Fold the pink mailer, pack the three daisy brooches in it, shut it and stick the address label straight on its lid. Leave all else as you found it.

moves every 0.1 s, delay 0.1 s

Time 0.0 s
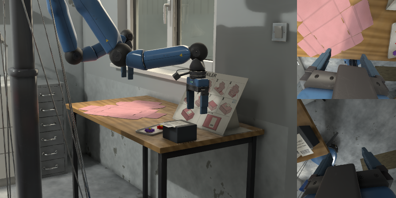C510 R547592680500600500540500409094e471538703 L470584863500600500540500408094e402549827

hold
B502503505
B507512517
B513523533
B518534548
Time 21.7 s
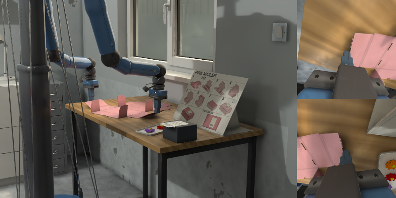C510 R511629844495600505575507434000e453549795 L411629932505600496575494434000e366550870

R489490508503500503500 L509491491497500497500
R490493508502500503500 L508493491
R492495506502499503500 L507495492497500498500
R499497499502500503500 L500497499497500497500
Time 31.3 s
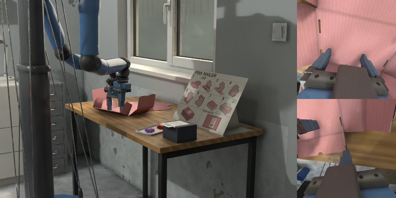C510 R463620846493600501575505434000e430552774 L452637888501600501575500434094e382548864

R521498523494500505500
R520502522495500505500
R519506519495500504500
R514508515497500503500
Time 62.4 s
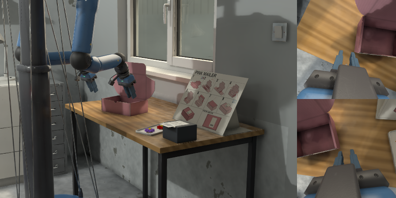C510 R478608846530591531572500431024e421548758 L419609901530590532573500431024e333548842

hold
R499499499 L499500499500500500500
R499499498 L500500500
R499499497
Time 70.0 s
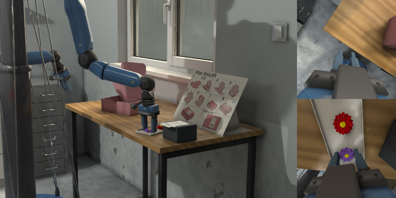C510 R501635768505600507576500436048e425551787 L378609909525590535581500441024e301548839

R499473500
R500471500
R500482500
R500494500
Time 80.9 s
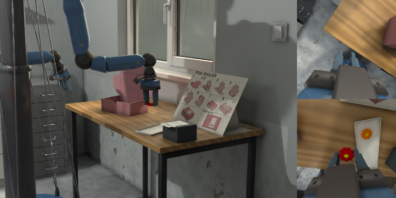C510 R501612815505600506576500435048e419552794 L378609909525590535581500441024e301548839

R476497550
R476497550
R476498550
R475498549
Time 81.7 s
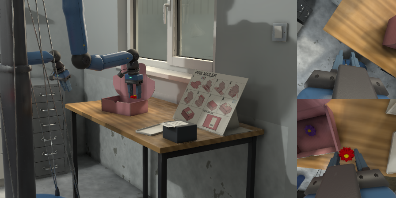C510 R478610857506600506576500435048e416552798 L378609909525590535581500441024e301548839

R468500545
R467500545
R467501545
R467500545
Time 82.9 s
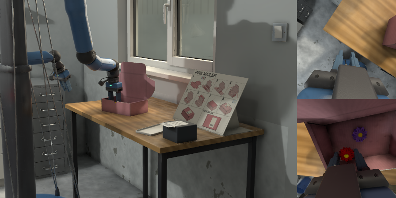C510 R450631893505600506576500436048e420547819 L379609909525590535581500441024e301548839

R500519500500500500511
R500510500
R500503500
hold
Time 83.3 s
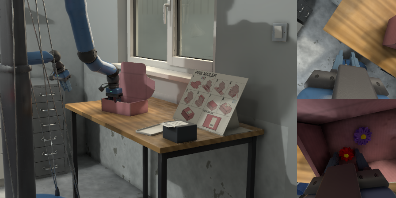C510 R450636894505600506576500436058e421547821 L378609909525590535581500441024e301548839

hold
hold
R500487500
R500473500
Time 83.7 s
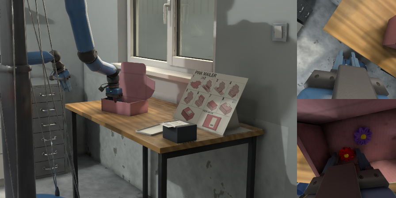C510 R450635893505600506576500436059e421547821 L378609909525590535581500441024e301548839

R500461500
R501455498500501500500
R508456491500502500500
R517464483500503500500
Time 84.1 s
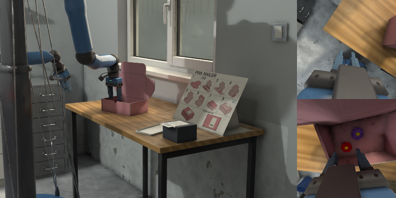C510 R452616892505600507576500435059e418549814 L378609909525590535581500441024e301548839

R527479473500504500500
R534493465499506500500
R537499462499506500500
R538500462499506500500
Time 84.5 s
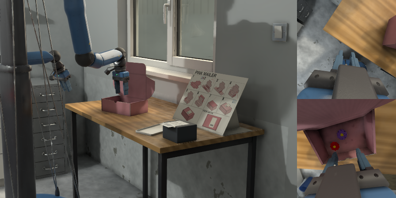C510 R465610878506600506570501429059e419550807 L378609909525590535581500441024e301548839

R537500462500507499500
R537500462500507499500
R536500461499507500500
R536500461499508500500
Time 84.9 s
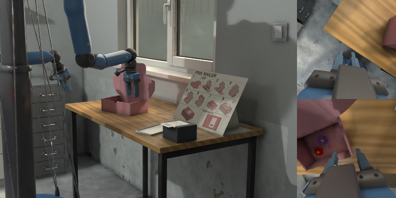C510 R482610861506600506563501422059e421551803 L378609909525590535581500441024e301548839

R535501460500510499500
R534502459500512499500
R533503458499515500500
R532503457499516500500
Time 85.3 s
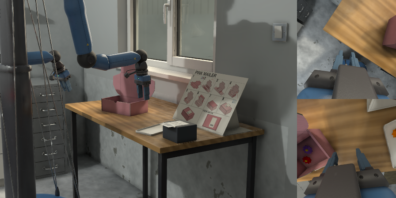C510 R497611844507600505547501412059e424551800 L378609909525590535581500441024e301548839

R531503457499517499500
R530504457499517499500
R530504456500517500500
R530504456500517500500
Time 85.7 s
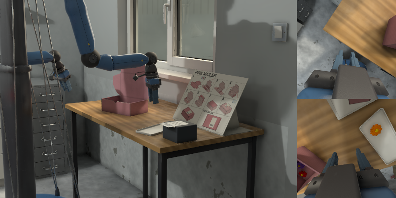C510 R510613825508600503524501403059e430550798 L378609909525590535581500441024e301548839

R530504457499517499500
R530505458499517499500
R528509460500516500500
R524514465500513500500
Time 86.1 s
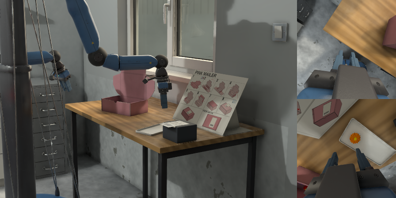C510 R523616806508600501498501400059e440547795 L378609909525590535581500441024e301548839

R515519478499508500500
R506522492
R500515499499501499500
hold
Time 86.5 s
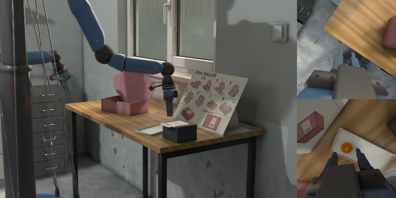C510 R527624800508600499491500400059e445545794 L379609909525590535581500441024e301548839

hold
R500499501
hold
hold
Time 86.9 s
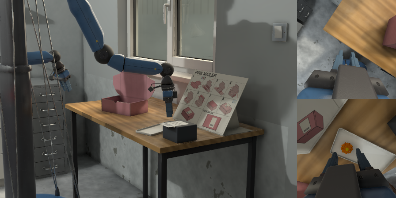C510 R527624800509600499491500400059e445545794 L378609909525590535581500441024e301548839

R501509499
R501518499
R501520499
R501518499
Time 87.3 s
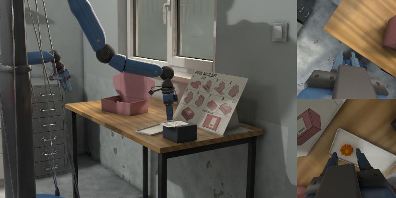C510 R527629800508600499491500400059e447544795 L378609909525590535581500441024e301548839

R501516500
R500514500
R500507500
R499502500
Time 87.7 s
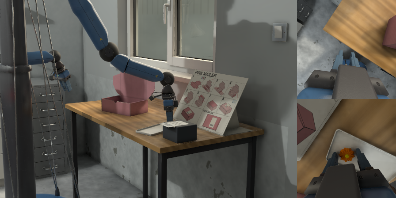C510 R528636800509600499491500400059e451542795 L379609909525590535581500441024e301548839

hold
R500500500500500500460
R500500500500500500460
R500499500500500500460
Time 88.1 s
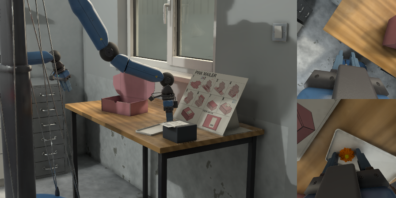C510 R528636800509600499491500400052e451542795 L378609909525590535581500441024e301548839

R500500500500500500460
R500500500500500500490
R500499500500500500490
R500494500500500500490
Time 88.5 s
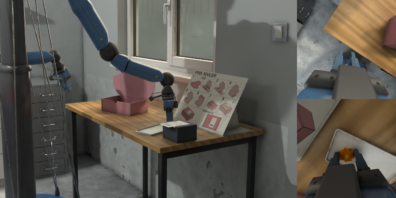C510 R528636800509600499491500400048e451542795 L378609909525590535581500441024e301548839

R500485500
R499477500
R499471500
R499476500
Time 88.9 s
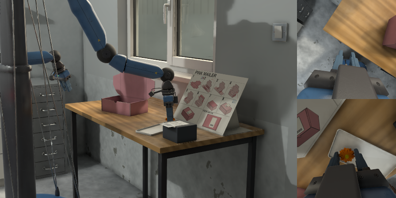C510 R527627800509600499491500400048e446544795 L379609909525590535581500441024e301548839

R500488500
hold
hold
R500485501500499500500
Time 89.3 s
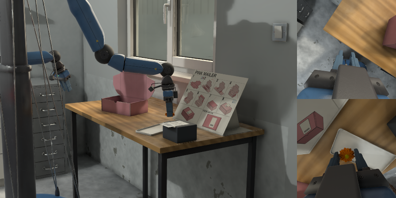C510 R527624800509600499491500400048e445545794 L378609909525590535581500441024e301548839

R496471506500498500500
R486473520500493500500
R476483533500487500500
R471491540500484501500
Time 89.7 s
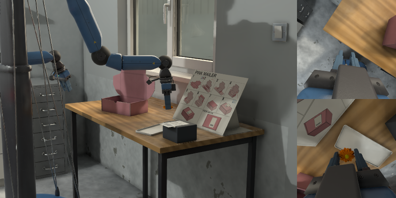C510 R522613808509600500502499400048e438547796 L378609909525590536581500441024e301548839

R471496542501484501500
R471497543501483500500
R470498543500483500500
R470498542500483501500
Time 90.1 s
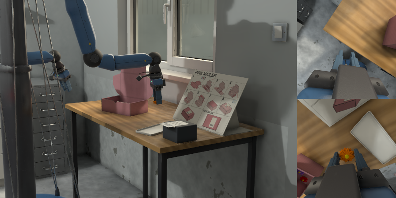C510 R511612824509600502524500403048e431549798 L378609909525590535581500441024e301548839

R470497542501484501500
R470497542501484500500
R471497542500484500500
R470498542500485501500
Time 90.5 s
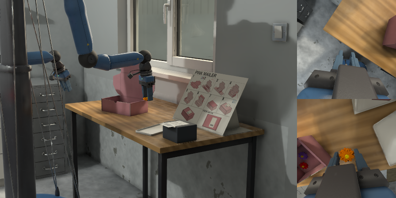C510 R497611843508600504547499412048e424551800 L378609909525590535581500441024e301548839

R469498541501485501500
R468499540501486500500
R468500540501487500500
R468500540501488501500
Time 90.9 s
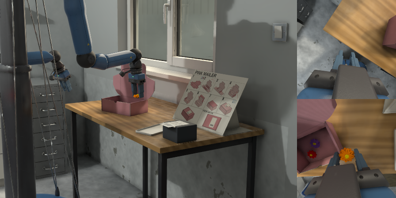C510 R483610861507600505565499424048e421551802 L379609909525590535581500441024e301548839

R469503538500489501500
R475515529500492500500
R484527519501495500500
R493535509
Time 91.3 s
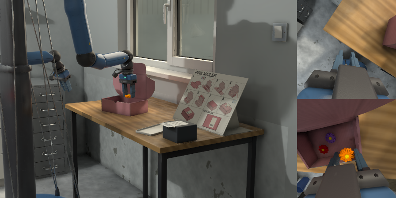C510 R471616876506600506576500435048e421550808 L378609909525590535581500441024e301548839

R499537502
R500533499
R501526499500500500500
R500521500
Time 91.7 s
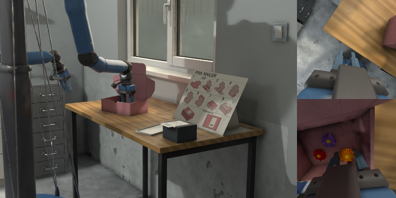C510 R470631877505600506576500435048e423549811 L379609909525590535581500441024e301548839

R500517499500500500511
R500509500
R500502500
hold
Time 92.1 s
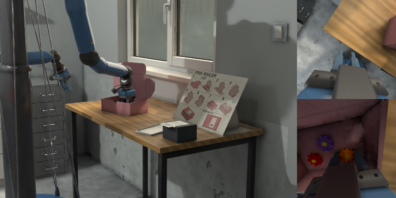C510 R470636877505600506576500435059e424549812 L378609909525590535581500441024e301548839

hold
hold
R500490500
R500479500
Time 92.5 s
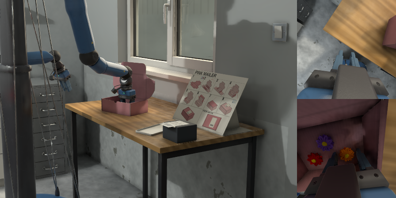C510 R470635876505600506576500435059e424549812 L378609909525590535581500441024e301548839

R500470500
R500466500
R500464500
R500465500
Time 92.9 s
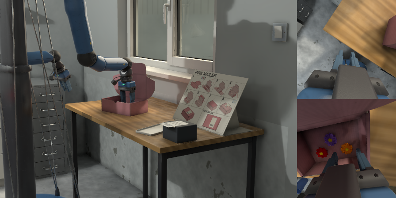C510 R470620877505600507576500435059e421550808 L378609909525590535581500441024e301548839

R500471500
R500478500
R500488500
R500496500
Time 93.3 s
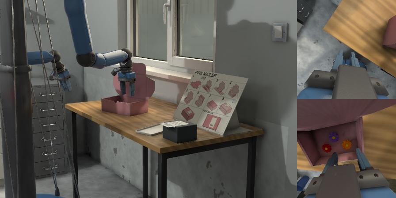C510 R470610877505600507576500435059e421550808 L378609909525590535581500441024e301548839

hold
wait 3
L499499499
hold
hold
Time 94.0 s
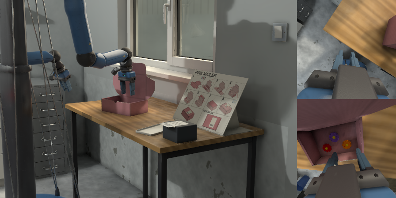C510 R470610877505600506576500435059e421550808 L378609909525590535581500441024e301548838

hold
B501499496
B505495483
B510490467
B515485452
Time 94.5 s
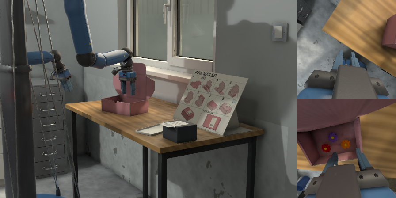C510 R474609873506600506574500432059e424550805 L383608908527590534579500438024e306548841

B518481441
R504502499 B519479436
B519480437
B517482443
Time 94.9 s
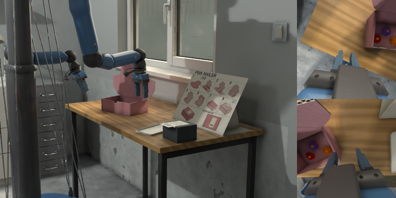C510 R493610854506600505562500422059e431550796 L409609903531590530568500427024e320548849

B514486453
B509491468
B504496486
hold
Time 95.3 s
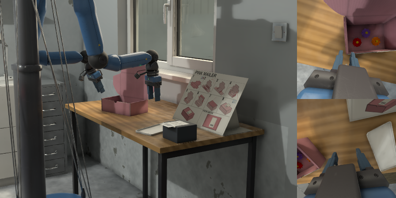C510 R508610834507600505550501413059e438550785 L432609895535590525557501418024e336548855

hold
hold
hold
hold
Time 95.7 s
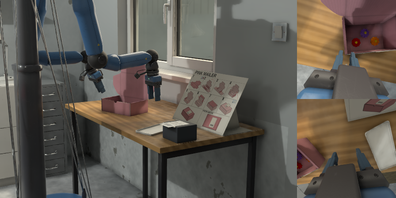C510 R507610834507600504550500413059e438550786 L431609895536590525557500418024e335548854

R502498503501494500471 L502496508500504501506
R502495508502489500500 L502492517500509501500
R502494512502485500500 L503489525500512501500
R502494513502483500500 L503488530499515502500
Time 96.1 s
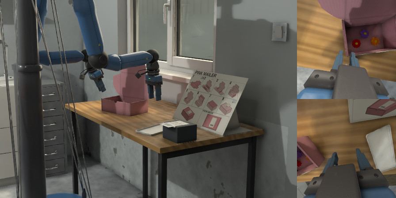C510 R509608836506600507559502420045e440550787 L432606900537590522549501413024e340549852

R504493513502482500500 L504486532499517502500
R504492513502482500500 L504486533500517502500
R504493513502482500500 L504486532500517503500
R503493513503481500500 L504487530500517503500
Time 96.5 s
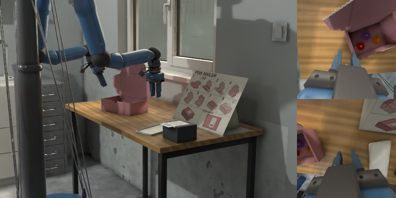C510 R510605842504599511579504439030e443548789 L434600914538592511526501403030e353552856

R503492513503481501500 L504487528500517502500
R503492513503482501500 L503488526500517502500
R503493513502482500500 L503490523500517503500
R503493513502481500500 L503491520500517503500
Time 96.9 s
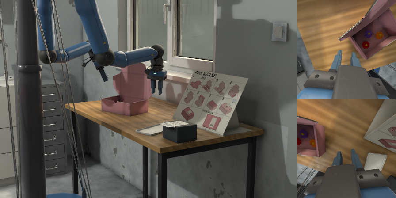C510 R511602848499599516593507464030e447547792 L435595926537593501500501400030e364552867

R503492513503481500500 L503491517500517502500
R503492512503482500500 L503492514500517502500
R502493512503482500500 L503494511499517503500
R502493513502482500500 L503495509499517503500
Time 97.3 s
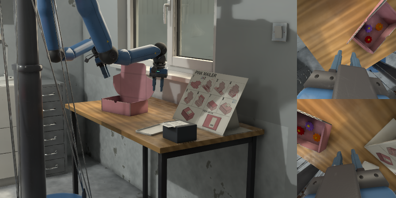C510 R512600853495598519599507489030e451545795 L437592933533594493477501403030e369551874

R503492513502482500500 L503495507500517502500
R503492513503481500500 L502496506500517502500
R502493512503481500500 L502496505500516502500
R503492512502482500500 L502496505500515502500
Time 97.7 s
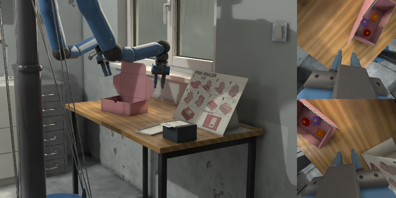C510 R514596859488597520597507521030e457541800 L438590936526595483449498414030e376548884

R503492512502482500500 L501497504499513502500
R503493512503482501500 L501498503499509501500
R503493512503482501500 L501498502500505500500
R503492511502482500500
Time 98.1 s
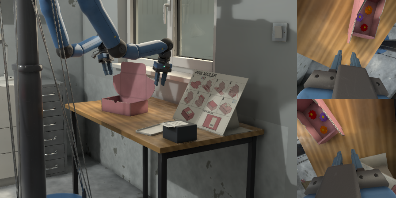C510 R515593864483597520589507545030e461538804 L439589938521595478436496423030e379547888

R502492511502482500500
R502492511503483500500
R502494510503485500500
R502495508502487500500
